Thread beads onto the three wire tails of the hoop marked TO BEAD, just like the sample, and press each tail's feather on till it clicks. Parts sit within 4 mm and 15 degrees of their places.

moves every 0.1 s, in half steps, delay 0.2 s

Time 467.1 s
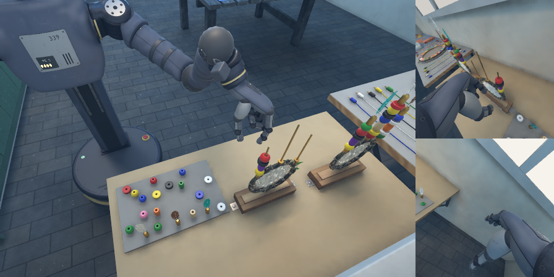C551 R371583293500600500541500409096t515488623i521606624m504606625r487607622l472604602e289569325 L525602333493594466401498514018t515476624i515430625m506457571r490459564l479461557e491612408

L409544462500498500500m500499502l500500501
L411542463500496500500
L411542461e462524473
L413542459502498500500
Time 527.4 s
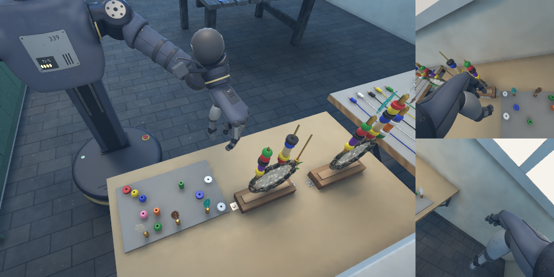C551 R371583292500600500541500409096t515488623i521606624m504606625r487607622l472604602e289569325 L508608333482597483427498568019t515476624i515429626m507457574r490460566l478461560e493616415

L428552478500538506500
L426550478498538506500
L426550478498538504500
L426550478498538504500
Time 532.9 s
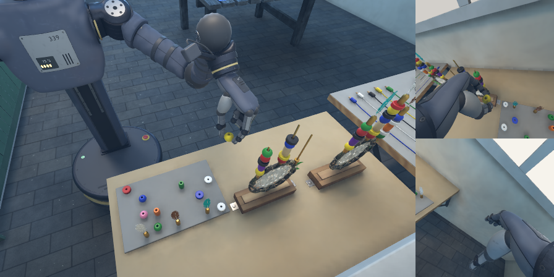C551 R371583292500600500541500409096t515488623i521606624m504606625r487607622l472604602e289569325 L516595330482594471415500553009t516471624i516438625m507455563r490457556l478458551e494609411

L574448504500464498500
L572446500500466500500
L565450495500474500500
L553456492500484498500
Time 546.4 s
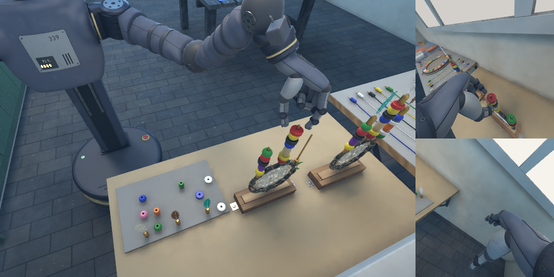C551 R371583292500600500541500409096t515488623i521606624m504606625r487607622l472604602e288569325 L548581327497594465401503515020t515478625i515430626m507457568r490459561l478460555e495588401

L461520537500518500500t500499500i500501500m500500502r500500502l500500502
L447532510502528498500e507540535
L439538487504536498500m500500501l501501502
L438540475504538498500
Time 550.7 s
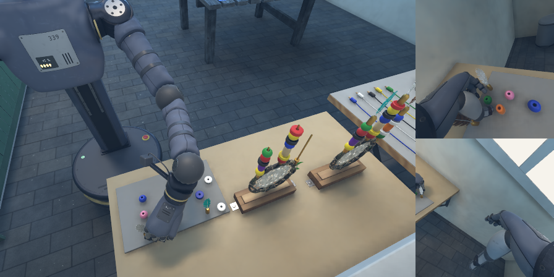C551 R371583292500600500541500409096t515488623i521606624m504606625r487607622l472604602e288569325 L468655297481598509540500592018t515476625i516430626m506457574r490460566l479461560e471619389

L500500500t499495500i500506500
Lt500499499i500503499
Lt500495498i500507497m500500499r500500499l500500499
L502490500t501491497i501509497m500500497r500500497l500500497
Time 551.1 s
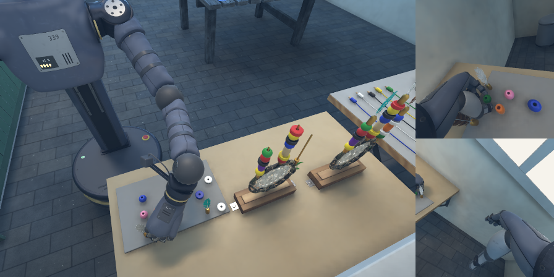C551 R371583292500600500541500409096t515488623i521606624m504606625r487607622l472604602e288569325 L468656296481598508540500592009t515471625i516437626m506457574r490460566l479461560e470620389

L504474500l501500497
L510448499m500500497r500500497
L516430499m500500497r500500497l501499497
L522422502m500500497
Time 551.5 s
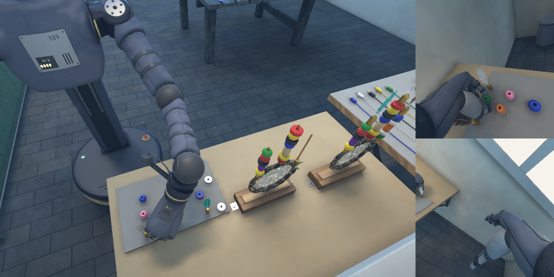C551 R371583292500600500541500409096t515488623i521606624m504606625r487607622l472604602e288569325 L468653296481598508540500592009t515471624i515438625m506456572r491460564l479461557e471619389

L524422506m500500497r499500497l500500498
L529424512500490500500m500500497r499500497l500500498
L533428517500478500500
L537432519500468500500m500500497r500499498l500499498
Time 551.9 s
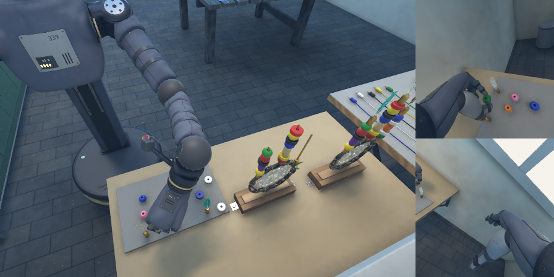C551 R371583292500600500541500409096t515488623i521606624m504606625r487607622l472604602e288569325 L471640297481598508540500592009t515471624i515438625m506456568r491460561l479460554e474612387

L538434523500464500500
L544438528500462500500
L548444532500462500500m500499498r500499499l500499499
L549450536500462502500
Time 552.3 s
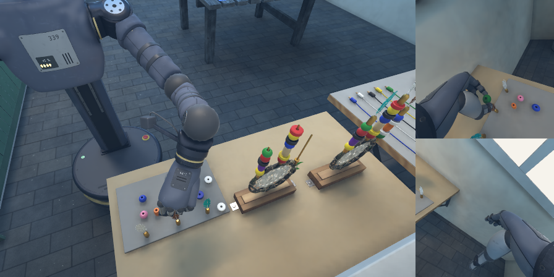C551 R371583292500600500541500409096t515488623i521606624m504606625r487607622l472604602e288569325 L479625300480598505523500597009t515471624i515438625m506456565r490459558l479460552e480610391

L553452538500464502500
L555458541502464500500r500499499e531488533
L555460543502462500500
L557466545500462500500
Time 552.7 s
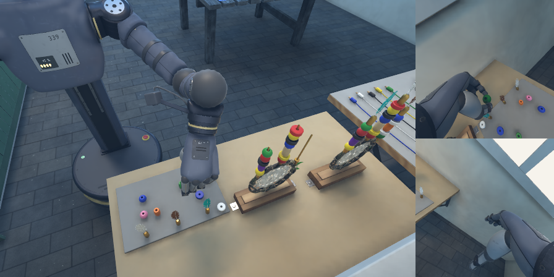C551 R371583292500600500541500409096t515488623i521606624m504606625r487607622l472604602e288569325 L490612308479598498492500600009t515471624i515438625m506455563r490458557l478459551e486609397

L558470547500462500500
L560476549502462500500
L558478549500464500500
L558480551500464498500
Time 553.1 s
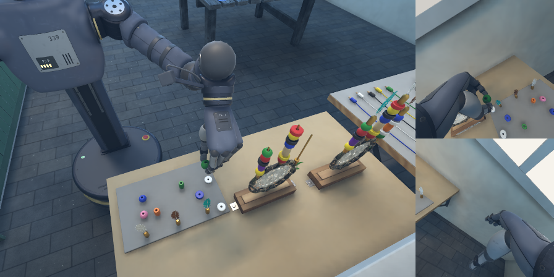C551 R371583292500600500541500409096t515488623i521606624m504606625r487607622l472604602e289569325 L503604317480598492464500593009t515471624i515438625m506455563r490458556l478458551e492607405

L560482551502462498500
L562484549502462500500
L562484547500462500500
L563482545500464500500
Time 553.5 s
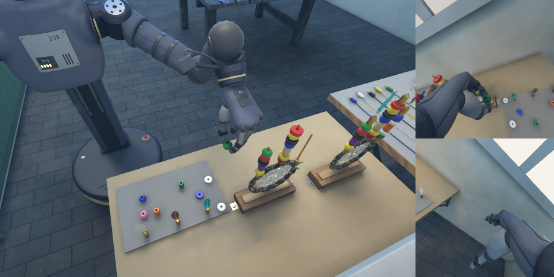C551 R371583292500600500541500409096t515488623i521606624m504606625r487607622l472604602e289569325 L515600328484598488440500580009t515471624i515438625m506455563r490458556l478458551e496606412

L563482543500464500500
L565480537500462500500
L568480534500462500500
L570476526502462498500
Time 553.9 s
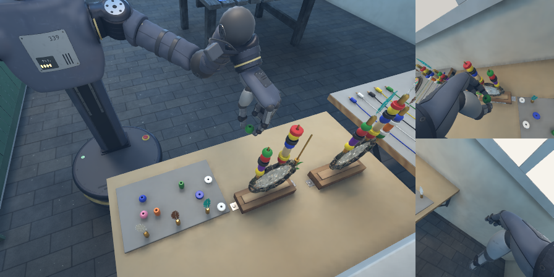C551 R371583292500600500541500409096t515488623i521606624m504606625r487607622l472604602e289569325 L529596337487598483420500560009t515471624i515438625m506455563r490458556l478458551e499603417

L573476518502462498500
L570476502500464500500
L567476485500464500500
L559476467500472498500
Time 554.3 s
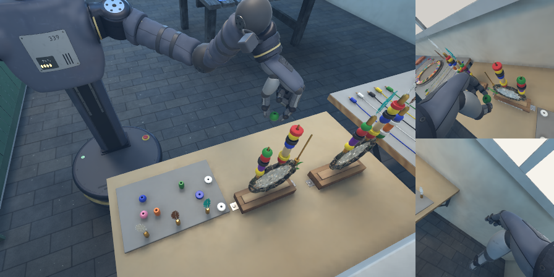C551 R371583292500600500541500409096t515488623i521606624m504606625r487607622l472604602e288569325 L545591343492598481407500536009t515471624i515438625m506455563r490458556l478458551e500597416

L546480456500484498500
L527486460500494498500
L512492473
hold
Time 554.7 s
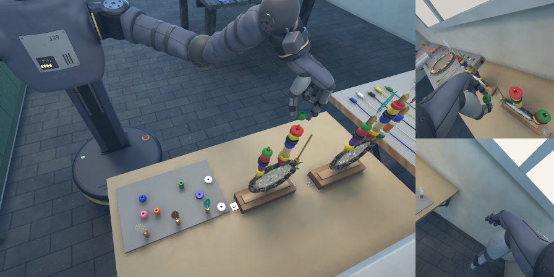C551 R371583292500600500541500409096t515488623i521606624m504606625r487607622l472604602e288569325 L557587337496598480401499516009t515471624i515438625m506455563r490458556l478458551e498586406

hold
hold
L502498498
L502498496
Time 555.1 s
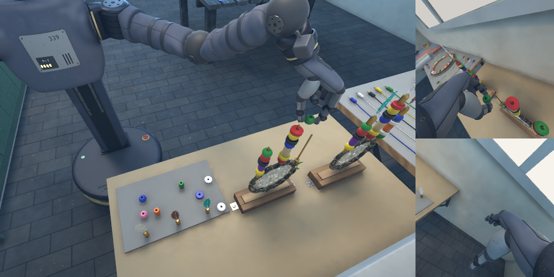C551 R371583292500600500541500409096t515488623i521606624m504606625r487607622l472604602e288569325 L559586334496598480401500516009t515471624i515438625m506455563r490458556l478458551e496582403

hold
hold
hold
hold
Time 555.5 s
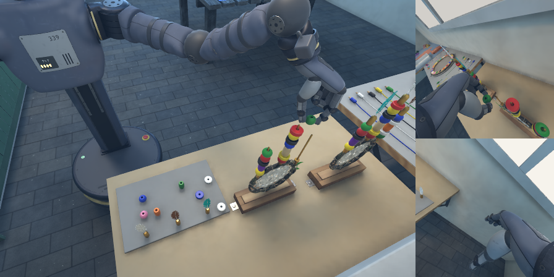C551 R371583292500600500541500409096t515488623i521606624m504606625r487607622l472604602e289569325 L559586334497598480401500516009t515471624i515438625m506455563r490458556l478458551e496581402

hold
L506508480502498506500
L511516465503498512500
L507516468
L503512486
L506510498
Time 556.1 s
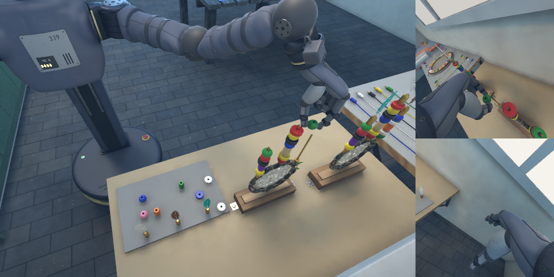C551 R371583293500600500541500409096t515488623i521606624m504606625r487607622l472604602e289569325 L561587330492598481401495515009t515471624i515438625m506455563r490458556l478458551e493575398

L506512502
L502510500
L498508500
hold
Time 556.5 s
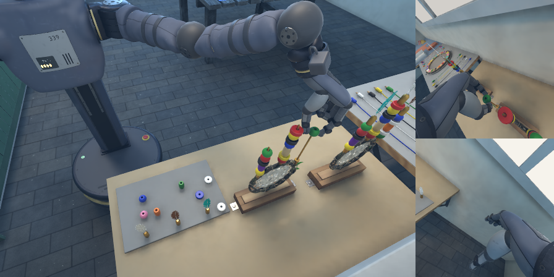C551 R371583292500600500541500409096t515488623i521606624m504606625r487607622l472604602e288569325 L561589328491598481401494515009t515471624i515438625m506455563r490458556l478458551e492574396

hold
hold
L502514502492500501500
L502528502484500503500
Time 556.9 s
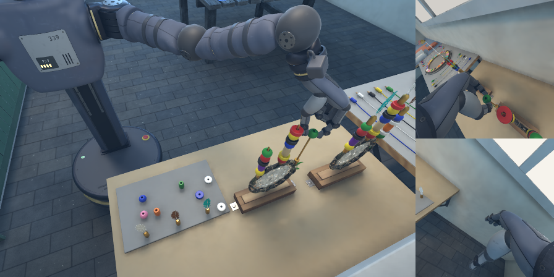C551 R371583292500600500541500409096t515488623i521606624m504606625r487607622l472604602e289569325 L561591328492598481401494515009t515471624i515438625m506455563r490458556l478458551e492575397

L502542504482500505500
L502546504482500503500
L500550502488500501500
L500552502
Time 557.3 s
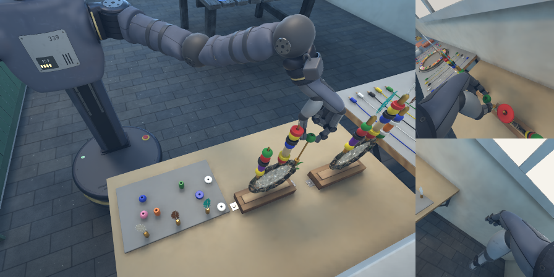C551 R371583292500600500541500409096t515488623i521606624m504606625r487607622l472604602e288569325 L561595328491596474401494515009t515471624i515438625m506455563r490458556l478458551e495584401

L500554500
L500554500t500494499i501506499
L500540500t500498500i500502500
L500522500t500501500i500499500
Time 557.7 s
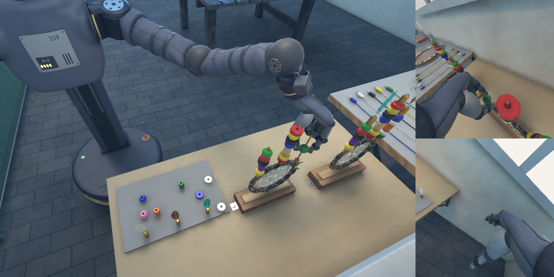C551 R371583292500600500541500409096t515488623i521606624m504606625r487607622l472604602e289569325 L561607328490594467401495516009t515471624i515438625m506455563r490458556l478458551e496595405

Lt500502500i500498500
L500502504t500503500i500497500
L501498514t501504500i500496500e509502517
L502496528t500503500i500495500m500501505r500500503l500500503
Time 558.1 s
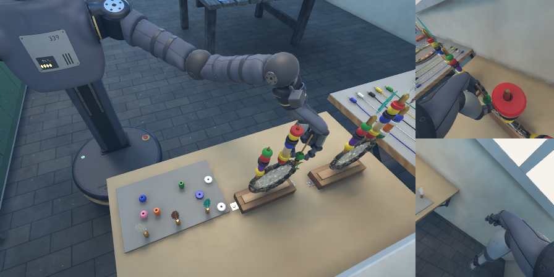C551 R371583292500600500541500409096t515488623i521606624m504606625r487607622l472604602e289569325 L561613328490594467401495516012t515472624i515436626m507455563r490458556l478458551e496598406

L500494548m500501506r500501504l500501503
L493496562m500500506r500502507l501502506
L471508564m500500506l500501503
L445522556t500502500i500498499m500500505r500501505l500500503
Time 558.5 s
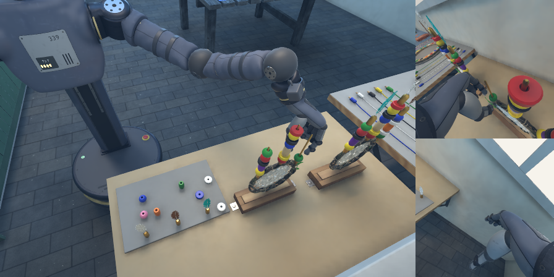C551 R371583292500600500541500409096t515488623i521606624m504606625r487607622l472604602e288569325 L562612334490594467401495516017t515476624i515431626m507456567r490458559l478459553e498601412

L423534534500502500500m500501503r500500502l500500502
L411540511500500498500i500498500m500500502r500500502
L406544492500500498500l500500501
L407544484l500500501
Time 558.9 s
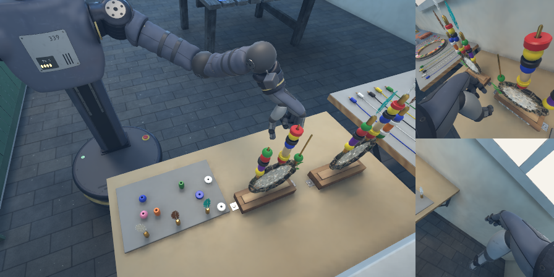C551 R371583293500600500541500409096t515488623i521606624m504606625r487607622l472604602e289569325 L552616346491594467401496516019t515477624i515429625m507457573r490460565l478460558e499612427

L407544482500500500500
L409546483500500498500l501501501e479536506
L411548483
L413548483500500498500
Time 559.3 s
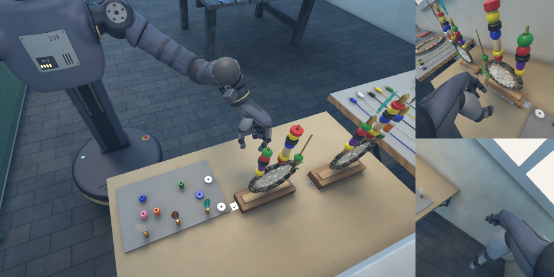C551 R371583292500600500541500409096t515488623i521606624m504606625r487607622l472604602e289569325 L532625343492594467401497515021t515478624i515428626m507456574r490460566l478460559e495622431

L413552481
L421556484500500498500
L441552489
L462542493
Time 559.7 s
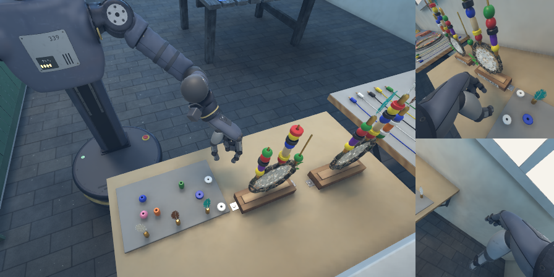C551 R371583292500600500541500409096t515488623i521606624m504606625r487607622l472604602e289569325 L513636339494594466401499515021t515478624i515428626m507456574r490460566l479461560e489630431

L482526497
hold
L500502500
hold
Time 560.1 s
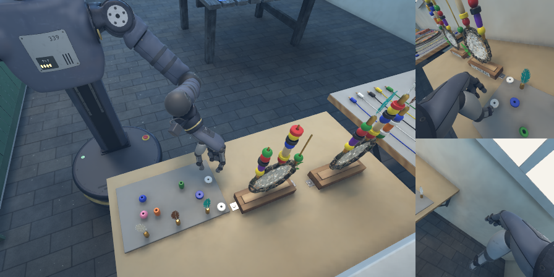C551 R371583292500600500541500409096t515488623i521606624m504606625r487607622l472604602e289569325 L504645338495594466401500515021t515478624i515428626m507456574r490460566l479461560e484635431

hold
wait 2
L499516490
L495532482
L495542484
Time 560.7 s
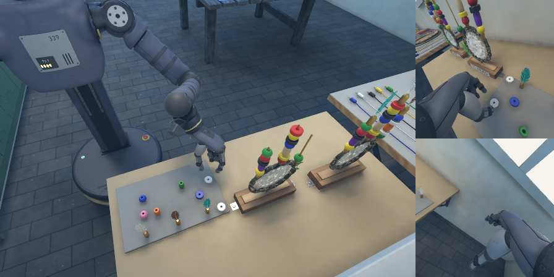C551 R371583292500600500541500409096t515488623i521606624m504606625r487607622l472604602e289569325 L504645338495594466401500515021t515478624i515428626m507456574r490460566l479461560e484635431

L498542494
L500532500
L500520500t500496500i500505500e499502510
L500510500t500495500
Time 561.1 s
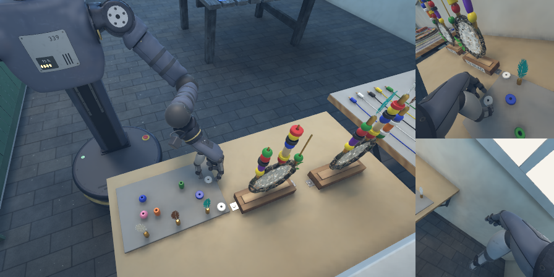C551 R371583292500600500541500409096t515488623i521606624m504606625r487607622l472604602e289569325 L503654335494594467401500515021t515478624i515428626m507456574r490460566l479461560e482638431

L500506500i500506500
Lt500495500i500506500
Li500506500
Lt500495500i500506500
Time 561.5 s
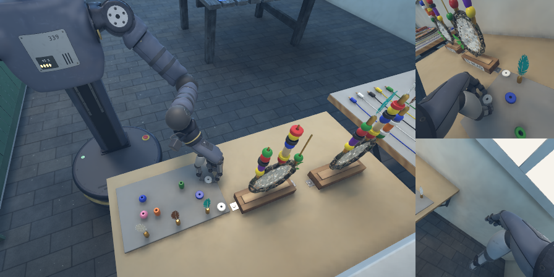C551 R371583293500600500541500409096t515488623i521606624m504606625r487607622l472604602e288569325 L503656335495594466401500515015t515475625i515433626m507456574r490460566l479461560e482638432

L502502500t500497499i500503499
L502492500t500492498i501507498m500500499r500500498l500500499
L504478500t500489497i501509497m500500497r500500497l500500497
L510450501t500491498i501507498l501500497
L520428502t501495499i501505499m500500497r500500497
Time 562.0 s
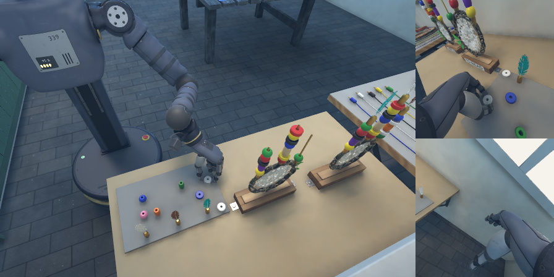C551 R371583292500600500541500409096t515488623i521606624m504606625r487607622l472604602e288569325 L503655335494594467401499515012t515474625i515437626m507456574r490460566l479461559e482638431

L536414503i501504499m500500497r500500497l500499498
L550410504m500500497
L560412505r499499499e536452483
L568416506e535448485
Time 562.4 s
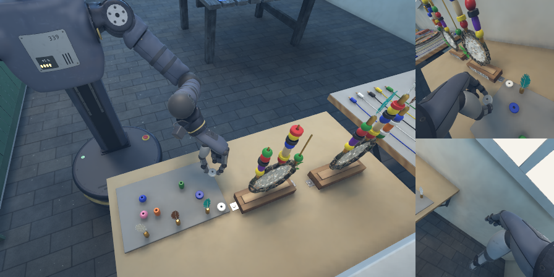C551 R371583292500600500541500409096t515488623i521606624m504606625r487607622l472604602e288569325 L508642335495594466401500515012t515473624i516437626m507456570r491460562l479461556e485633428

L574420506
L576422506
L578426506
L580428504
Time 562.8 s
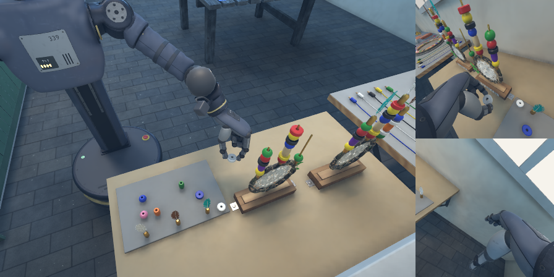C551 R371583292500600500541500409096t515488623i521606624m504606625r487607622l472604602e288569325 L522624336494594467401499515012t515473624i516436626m507456568r490460561l479460555e492622424

L582428505
L580428502
L578428500498500498500i500506498r500499499
L577428496t500494499i500507498m500500499l500500499
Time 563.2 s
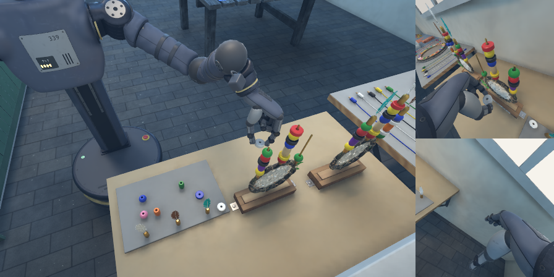C551 R371583292500600500541500409096t515488623i521606624m504606625r487607622l472604602e288569325 L537610337494594467401499515012t515473624i516436626m507456568r490460561l479460555e497611419

L565434491t501493498i501508498m500500498r500499498l500499498
L549446488t500492498m500500497r500499498
L529464488t501491498i502509498r500499498l500499498
L515478489m500499498r500499498
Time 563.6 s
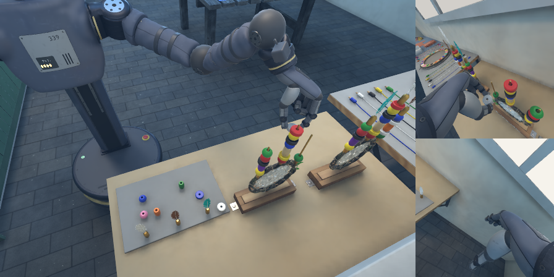C551 R371583292500600500541500409096t515488623i521606624m504606625r487607622l472604602e288569325 L555593337494594466401499516012t515473624i515437625m507456567r490459560l478460554e499596412

L507490493t501492499i501507498m500499498r500499498l500500498
L502496496t500495499i500505498m499500500r500500499l501500500
L500498498i500504499m500501502r500501501l501501501
Lm500501503r500501502l501501502
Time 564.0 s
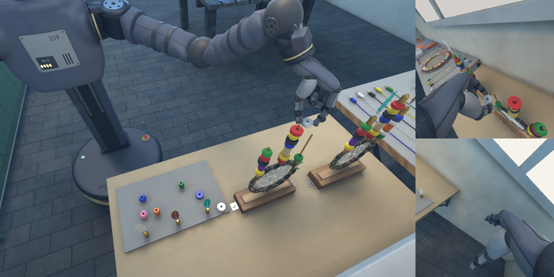C551 R371583292500600500541500409096t515488623i521606624m504606625r487607622l472604602e288569325 L559587335495594466401500515012t515473624i516437626m507455564r490457557l478459552e498589408

Lt501495499r500501502l500501502
hold
hold
L504502480
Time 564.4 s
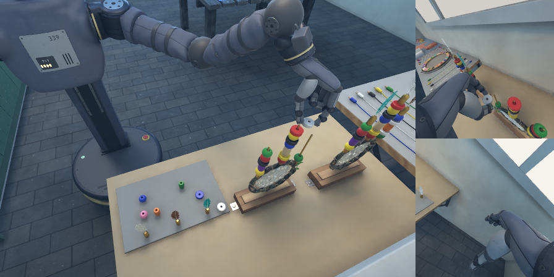C551 R371583292500600500541500409096t515488623i521606624m504606625r487607622l472604602e288569325 L559587334495594466401500515012t515473624i515436626m507456566r490459559l479460553e498589408

L509504465502500500500
L509506469
L505508484
L504510496
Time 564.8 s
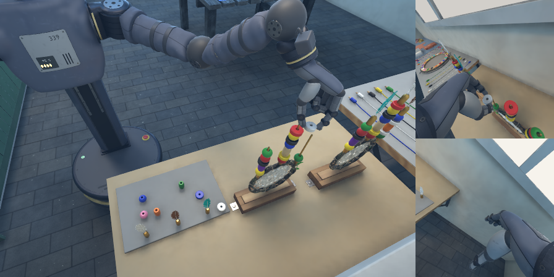C551 R371583293500600500541500409096t515488623i521606624m504606625r487607622l472604602e289569325 L560588331495594466401500515012t515473624i515436626m507456567r490459559l478460554e497586405

L504512500
L502510500
L500508500
hold
